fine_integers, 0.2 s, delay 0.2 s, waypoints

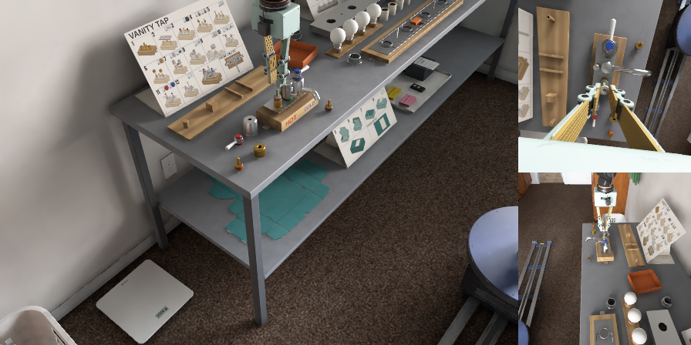R 843 495 969, 0 0 -100, -100 0 0, 23. Base. Camera -37 1519 1842, 50 -52 -69, -75 -66 -5
84344,49544,96907,-22191,22184,-25,2261,0,0,0

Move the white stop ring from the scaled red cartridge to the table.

80149,56334,97312,-22164,22282,-4,1840,5,6,2
